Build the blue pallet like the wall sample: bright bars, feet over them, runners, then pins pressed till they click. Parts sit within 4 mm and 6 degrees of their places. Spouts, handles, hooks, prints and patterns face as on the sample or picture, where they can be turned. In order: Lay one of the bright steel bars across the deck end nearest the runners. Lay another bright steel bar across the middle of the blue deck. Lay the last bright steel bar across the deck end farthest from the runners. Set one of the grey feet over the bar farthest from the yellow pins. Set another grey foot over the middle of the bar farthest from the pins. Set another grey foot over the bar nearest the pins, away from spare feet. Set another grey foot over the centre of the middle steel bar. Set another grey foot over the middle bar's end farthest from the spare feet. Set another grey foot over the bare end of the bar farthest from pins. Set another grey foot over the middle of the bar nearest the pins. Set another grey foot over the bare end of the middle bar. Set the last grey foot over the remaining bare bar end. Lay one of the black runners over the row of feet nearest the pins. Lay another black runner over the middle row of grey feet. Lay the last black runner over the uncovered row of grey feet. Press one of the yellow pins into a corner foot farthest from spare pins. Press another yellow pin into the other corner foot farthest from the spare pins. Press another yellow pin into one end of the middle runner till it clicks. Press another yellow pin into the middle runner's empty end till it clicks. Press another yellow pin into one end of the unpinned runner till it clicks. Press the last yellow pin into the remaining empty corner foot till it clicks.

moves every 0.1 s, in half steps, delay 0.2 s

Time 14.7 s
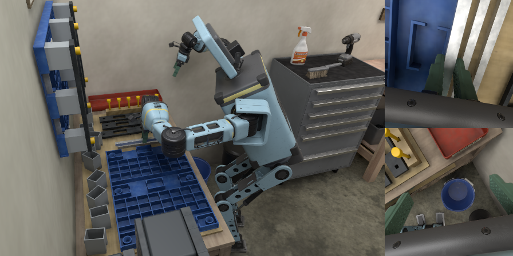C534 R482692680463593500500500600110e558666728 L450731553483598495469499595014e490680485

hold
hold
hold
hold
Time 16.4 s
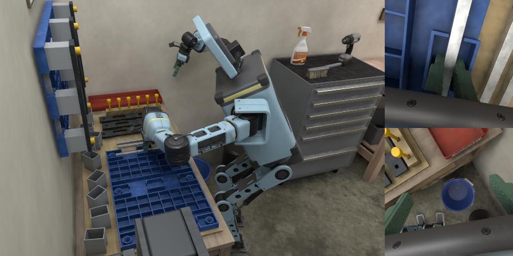C534 R482692680463593500500500600110e558665728 L451741547484598494469501595014e493684481

L501502502
hold
L499496503
L501468504
L498440511499500503500
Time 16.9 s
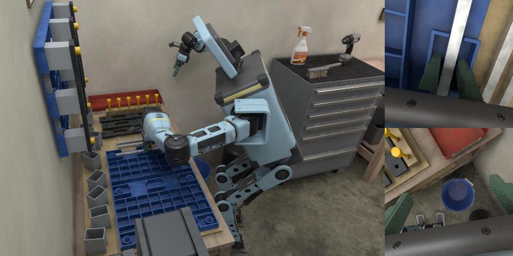C534 R482692680463593500500500600110e558665728 L451741547484598494469501595024e493684481

L496446544497502514500
L492466575494504521500e470476559
L492492575494502521500
L494506559495502518500
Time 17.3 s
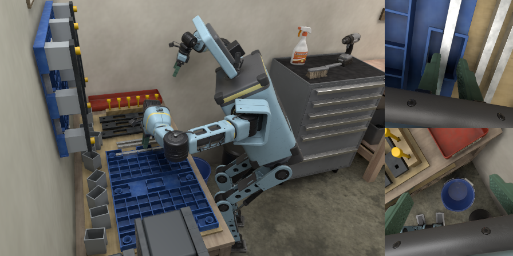C534 R482692680463593500500500600110e558665728 L451732551479598493469500595024e491680484

L498508530
L499504510499500503500
L500500500
hold
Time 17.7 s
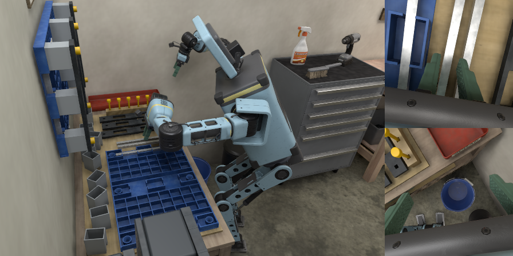C534 R482692680463593500500500600110e558665728 L450732564468594490471500596024e487679495

L500504500
L500524500
L501546502502500499500
L501548502
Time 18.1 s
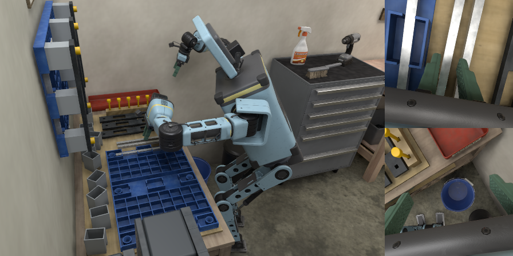C534 R482692680463593500500500600110e558665728 L450732564467594490471500596024e487679495

L500538500
L500520500
hold
hold
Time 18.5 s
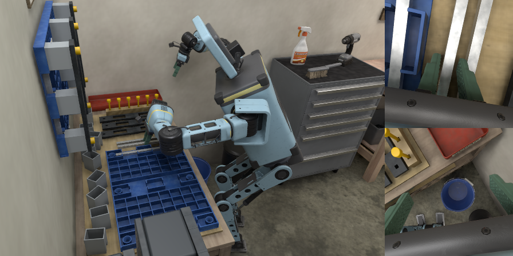C534 R482692680463593500500500600110e558665728 L450741564468594490471500596024e487684495

L501502502500500500476
hold
L501504502
hold
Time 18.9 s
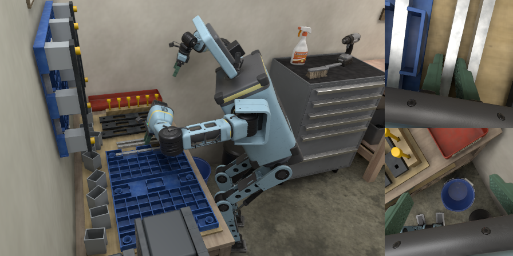C534 R482692680463593500500500600110e558665728 L450742564468594490470500596019e487684495

L502484496
L504450488
L507424464e512456461
L517422436
